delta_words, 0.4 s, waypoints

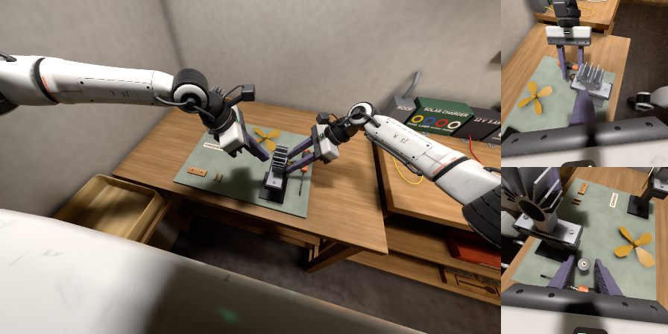R 139 494 390, -59 80 6, 10 0 100, 50. L 38 388 330, 57 82 9, 16 0 -99, 0. Base. Head 15 53. Camera 554, 0 80 60, 100 0 0

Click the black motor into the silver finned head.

R right 0 close 40 L right 0 B500500500
